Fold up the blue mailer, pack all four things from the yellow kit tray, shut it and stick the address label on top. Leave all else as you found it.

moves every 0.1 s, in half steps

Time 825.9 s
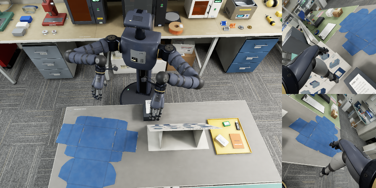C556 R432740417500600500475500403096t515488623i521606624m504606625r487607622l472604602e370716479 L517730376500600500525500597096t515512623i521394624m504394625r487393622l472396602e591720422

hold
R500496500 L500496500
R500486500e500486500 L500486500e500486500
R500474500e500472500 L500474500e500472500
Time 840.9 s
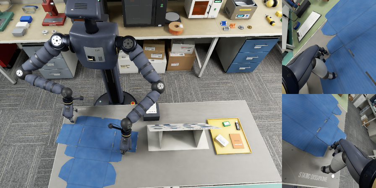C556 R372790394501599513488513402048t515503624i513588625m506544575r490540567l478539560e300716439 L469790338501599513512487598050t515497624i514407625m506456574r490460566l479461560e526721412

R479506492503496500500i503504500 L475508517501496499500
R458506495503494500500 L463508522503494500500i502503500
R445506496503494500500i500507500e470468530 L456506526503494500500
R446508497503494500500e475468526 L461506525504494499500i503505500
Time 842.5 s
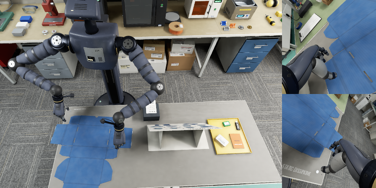C556 R359781394501599514494514401049t515503624i515591625m506544575r490540567l478539560e292704447 L460781344501599514506486599049t515497624i515410626m506456574r490460566l479461560e525720411

R500500479500504500500t501507494i501488484 L477500507497520503500t500510500i500490500
R499502455499508499500t501512485i501488483 L454500515496540504500i500490499
R499504445499510499500t500511484i501494488 L444502518496550504500
R499506445499512501500t499506497i500498501m500500499r500500499l501500499 L441500518496552504500
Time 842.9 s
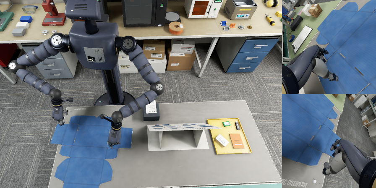C556 R359781384502599513489514402030t516515610i516578609m506544575r490540567l478539560e294705443 L450781347502599511535489593063t515507624i515402626m506456574r490460566l479461560e524720410

R499504445499512501500t499500497i500500499l501500500e520508466 L441500518496550504500
R499504445499510501500t499502499i500497498l500500499e520504466 L442498520496550504500
R499504445499510501500t500508495i501492495m500500497r500500497l500500498e519502467 L444498518496550504500i500496499
R498504448499510501500t501513496i502488496 L444500518494550505500
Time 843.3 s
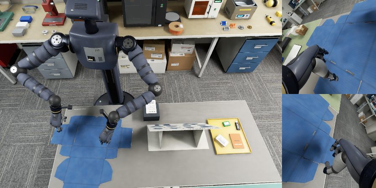C556 R359783373502599513481513403023t515520609i517573607m506544572r490540564l479539558e298707436 L438781351503600506567494574063t515508624i515402626m506456574r490460566l479461560e521719408

R499504445497510500500t501498498i500503500m500500501r500500501l500500501 L442500520496552504500
R499504445499510499500r500500502 L444500518496552504500
R500504446499512499500i499509501 L443500517496550504500
R498504448499512501500 L447506519496548504500e468496480
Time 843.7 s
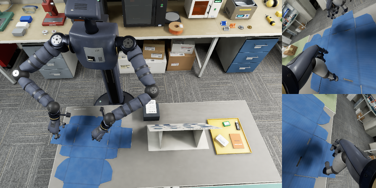C556 R358784361504599512473512405029t516517607i516577608m506544574r490540566l478539560e303709430 L426781355502600502590498544065t515508624i515399625m506456574r490460566l479461560e515719404

R497504446499510501500 L457522515496540504500
R499502445499510501500 L471544510497528503500
R500504446499510501500 L484548506500514503500
R500504446497510500500 L496540501
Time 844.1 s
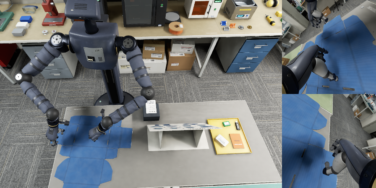C556 R358785349504599511466512407029t516516607i516578607m506544574r490540566l478539560e309711424 L420789356500600500596500528065t515508624i515399625m506456574r490460566l479461560e509721402

R500504446497510500500 L501532501500500500500
R500502449499510501500e530498470 L501528501
R499502469499506501500 L501524501
R499502487
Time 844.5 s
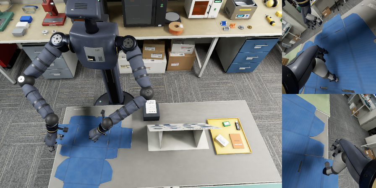C556 R358785341504599510461511409029t516516607i516578607m506544574r490540566l478539560e315711418 L419791356499600499596501528067t515510623i515400625m506456574r490460566l479461560e508723403

Lt500497501
hold
Lt500496501
Li501498499
R499504496 Lt500495501
R499504493
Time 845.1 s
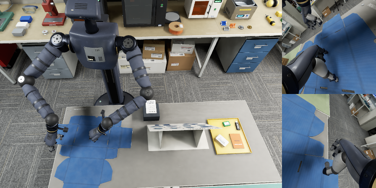C556 R358785341504599509461510409029t516516607i516578607m506544574r490540566l478539560e315711418 L419791356500600499596501528066t515510623i515401626m506456574r490460566l479461560e507723402

Lt500494502
Li501497499
Lt500493502i501496498
Lt499493502
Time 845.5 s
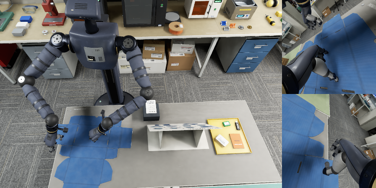C556 R358785340504599509461510409029t516516607i516578607m506544574r490540566l478539560e315711418 L419791356499600499596501528066t515509624i515401626m506456574r490460566l479461560e508723402

R499516496 Lt500494502i500501500
R499542496 Lt500490502i500506501m500500497r500500497l500500498
R502554496 Ll501500497
R504546496 Lm500500497r500500497
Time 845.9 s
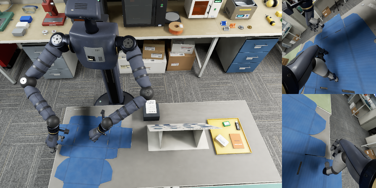C556 R358792340504599510461511409029t516516607i516578607m506544574r490540566l478539560e317714418 L419791356499600499596501528065t515510624i515403626m506456572r490460564l479461558e508723402

R510528496 Lm500500497r500500497l501499497
R520512498 Lt500491502i500503501m500500497r500500497
R527504497 Li500502500m500500497r500500497l500500498
R526504496 Lt500492502m500500497r500499498l500500498
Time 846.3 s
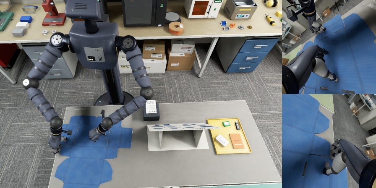C556 R361795340504599509460510409029t516516607i516578607m506544574r490540566l478539560e320717417 L419791356499600499596501528065t515510624i514402626m506456568r490460561l479460555e508723403

R523504495i500500501 Lt500493502i500501501l500499499
R523502495 Lm500500499
R522498494 L507524502m500500501
R522492494i500497500 L507524502t500491502i501504501
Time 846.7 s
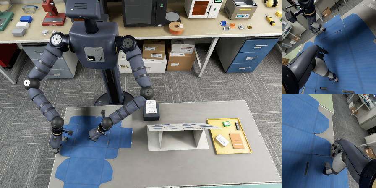C556 R362794340503600509459510409031t516516607i515581608m506544574r490540566l478539560e321717416 L419791356499600499596501528066t514510624i514401625m506456567r490459560l479459554e508724403

R519482494 Lm500499500
R520470495i501494499e498482491 Lt500493502i501503501
R527458494i501493499 Lt500494502i501502501m500500501r500500501l500501501
R537452493i501492498 Lt501495501i502501500
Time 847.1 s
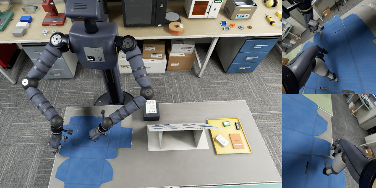C556 R363788340503600509459510410031t516516607i515582609m506544574r490540566l478539560e320714415 L419791356499600499596501528066t515510624i513401625m506456567r490459560l479459554e508723403

R530452497 L504522502t501494502i502502501m500501502r500500502l500501502
R510458499i502492498 Lt501491502i502505501r500500501l500500501
R479490500 L506522503t500491502m500500499r499499499l500500499
R450530499i500501500 Li501504501
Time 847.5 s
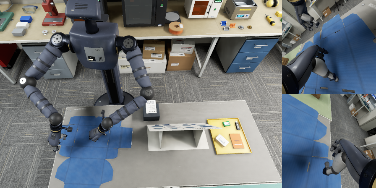C556 R365780340504600509460510409027t516516607i517574607m506544574r490540566l478539560e318711415 L420791356499600499596501528066t515509624i514400625m506457569r490459561l478460555e508723403

R455564501500500500500i499504501e491516517 Lt500494501i501504501
R476574497496500501500e505524509 Lt500495501i501503501l501500500
R503556494494500503500 L503524503t500496501i501502501m500500501r500500501l501500501
R520528495 Li501501500m500500502r500501502l501500502
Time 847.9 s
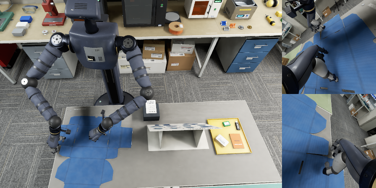C556 R359793340503600507460508409029t516516607i516577607m506544574r490540566l478539560e318716417 L420791356499600499596501528066t515510624i514401625m506456568r490458560l479460555e508723403

R536490495 Lt500496501m500500503
R547454495500498500500 L506522503i501500500r500501502l500500502
R558436496500490500500 Lm500500502
R568444495500476500500
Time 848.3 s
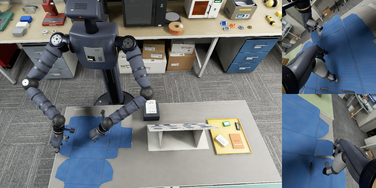C556 R368786339503600506462507408030t516516607i516578608m506544574r490540566l478539560e321714415 L419791356499600499596501528066t515511623i514402626m506456571r490460563l478460557e508723403

R568466495500466500500e512480481
R554486494500464500500
R551506497500468500500 Lr500500501
R561522496501474499500
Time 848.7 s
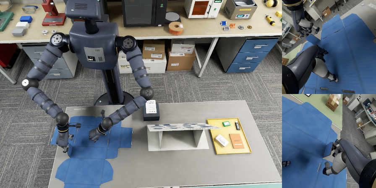C556 R380781339501600506486506401029t516516607i516578608m506544574r490540566l478539560e324712411 L419791356499600499596501528066t515510623i514401626m506456571r490460563l478460557e508723403

R565544495501482499500
R558568493
R541564495500498500500 Lm500500501
R519538497
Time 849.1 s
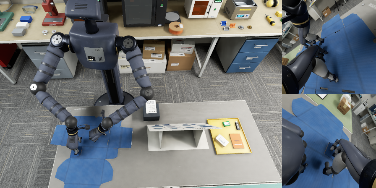C556 R392792338501600507494507400029t516516607i516577607m506544574r490540566l478539560e334718409 L420791356499600499596501528066t515510623i514401626m506456571r490460564l478460557e508723403

hold
R501512501
R496492501i500502503e492486497 Ll501501501
R483456502i499503503
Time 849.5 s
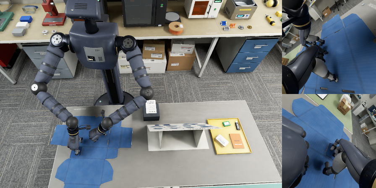C556 R393792338501600506494506400029t516516607i516577607m506544574r490540566l478539560e334718409 L419791356499600499596501528066t515510623i514401626m506456572r490460564l478460557e508723403

R460424498
R439416501
R425426509503504500500i500499500
R418442520503508500500i500499499e429456532
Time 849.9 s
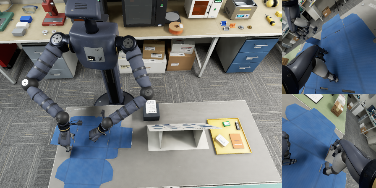C556 R381776340501600507493507400030t516516607i516579609m506544574r490540566l478539560e322709412 L420791356499600499596501528066t515510623i514401626m506456572r490460564l479461558e508723403

R426462540503518500500
R443484568504528499500
R455500587504534499500
R460510596506536500500
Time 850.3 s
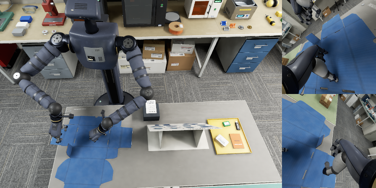C556 R368770353503600508475508404030t516516607i516578608m506544574r490540566l478539560e309706421 L420791356499600499596501528066t515510623i514401626m506456572r490460564l479461558e508723403

R467520600506530500500
R475530601503518500500e464508549
R484540601503508500500e466508549
R489544601503504500500e472514550
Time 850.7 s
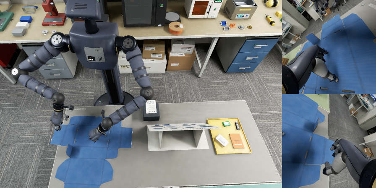C556 R363776375504600509461510408030t516516607i516578608m506544574r490540566l478539560e301708432 L420791356499600499596501528066t515510623i514401626m506456572r490460564l479461558e508723403

R491548603e475514550
R491548600
R493536576
R498518537
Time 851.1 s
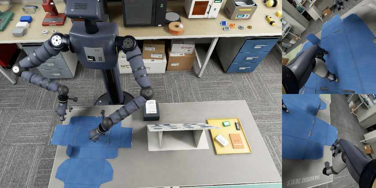C556 R361785396504599509460510409030t516516607i516578608m506544574r490540566l478539560e296711442 L420791356499600499596501528066t515510623i514401626m506456572r490460564l479461558e508723403

R500506506
hold
hold
R497526494500498500500
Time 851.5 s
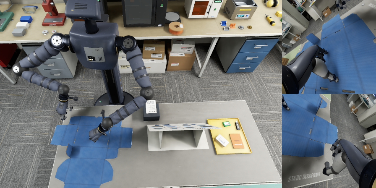C556 R361785397504599510460511409030t516516607i516578608m506544574r490540566l478539560e296711443 L420791356499600499596501528066t515510623i514401626m506456572r490460564l479461558e508723403

R498550491
R502552493500498500500
R506536495
R516520497
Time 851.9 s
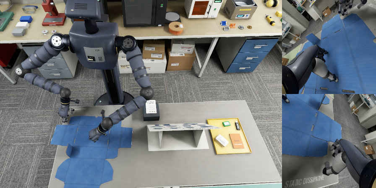C556 R361794396504599510461510408030t516516607i516578608m506544574r490540566l478539560e298715442 L420791356499600499596501528066t515510623i514401626m506456572r490460564l479461558e508723403

R524508497e515510481
R528504499
R524502497
R524502497
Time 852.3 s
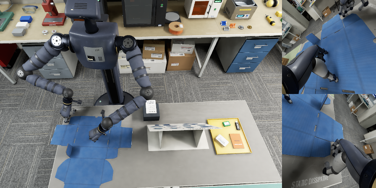C556 R364795396503600509460509409030t516516607i516579607m506544574r490540566l478539560e301717440 L419791356500600499596501528066t515510623i514401626m506456572r490460564l479461558e508723403

R523500495
R522494494i500498501
R520486493 L506522503
R520474493i501496500
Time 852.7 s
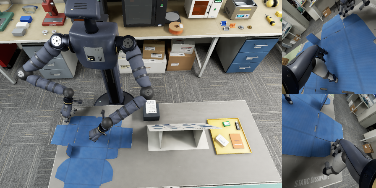C556 R366794396504600509459510409031t516516607i515581609m506544574r490540566l478539560e301717439 L420791356499600499596501528067t513511623i514402626m506456572r490460564l479461558e508723403

R522462494i501495499
R530452494i501494499
R534450496i501493498 L504522504
R519454497
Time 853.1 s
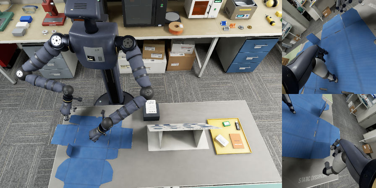C556 R369784396504600508459509409031t516516607i515580608m506544574r490540566l478539560e302716437 L420791356499600499596501528066t513511623i514402626m506456572r490460564l479461558e508723403

R493468498i501493498
R463506498i501498500e475476523
R450546499i500502501e477488531
R465570500499500501500i500503501e492510524
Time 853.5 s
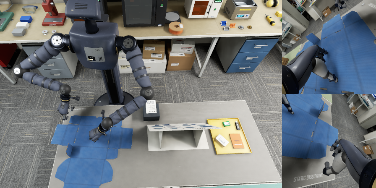C556 R364785396504599509461510408028t516516607i517575607m506544574r490540566l478539560e298712441 L420791356499600499596501528066t513510623i514402626m506456572r490460564l479461558e508723403

R489568499494500503500i499503500e508526509
R513542496e516526494
R527510494e518520484
R541470495500498500500e518508473
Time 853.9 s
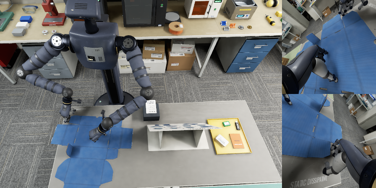C556 R365794396503600507461507408029t516516607i516578607m506544574r490540566l478539560e300717440 L420791356499600499596501528066t513510623i514402626m506456572r490460564l479461558e508723403

R553440496500494500500e520500466
R563438495500484500500e523498463
R568454498500472500500e526498460
R561476499500464500500i500499500
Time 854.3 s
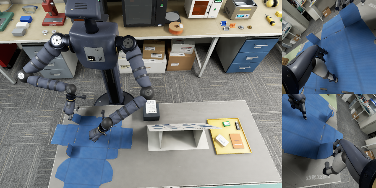C556 R377782395502600506472507404030t516516607i516578607m506544574r490540566l478539560e305717433 L420791356499600499596501528066t513510623i514402626m506456572r490460564l479461558e508723403

R551496497500464500500
R555514496501470499500
R564532496501478499500
R563556495501488501500
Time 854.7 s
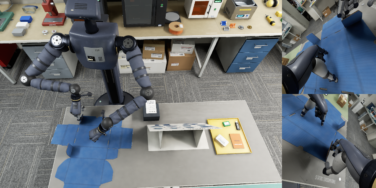C556 R389784395501600507493507400029t516516607i516578607m506544574r490540566l478539560e311720427 L420791356499600499596501528066t513510623i514402626m506456572r490460564l479461558e508723403

R551568494e552542480
R529550496e532526490
R509522498e510510499
R501512501e501504501
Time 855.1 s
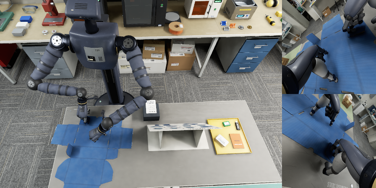C556 R396793394500600506495506400029t516516607i516576605m506544574r490540566l478539560e318726424 L420791356499600499596501528066t513510623i514402626m506456572r490460564l479461558e508723403

R500506503i500502503
R491476502
R477442502i499502504
R455420498e450448510
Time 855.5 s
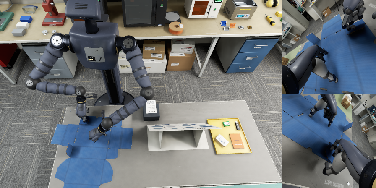C556 R394787395500600507495507400030t516516607i516578608m506544574r490540566l478539560e315723425 L420791356499600499596501528066t514510623i514402626m506456572r490460564l479461558e508723403

R436422498i499500500e437436522
R422434497e427436542
R412450496501504499500i501499498e428438557
R406480485501514499500i500500499e436448563
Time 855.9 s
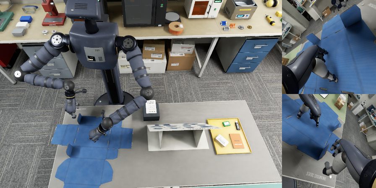C556 R378773395500600507494507400030t516516607i516578608m506544574r490540566l478539560e301710433 L420791356499600499596501528066t514510623i514402626m506456572r490460564l479461558e508723403

R401506477503522500500i500500499
R400520469503526500500
R398524468503526500500
R400524469504526499500
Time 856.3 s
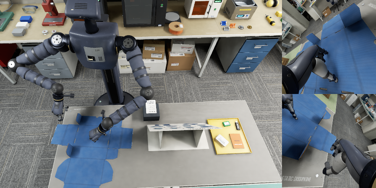C556 R357775390502600508477509403030t516516607i516578607m506544574r490540566l478539560e292703446 L420791356499600499596501528066t514510623i514402626m506456572r490460564l479461558e508723403

R402528470503526500500
R419548476501520499500
R439564483501514499500
R465546491e500502500
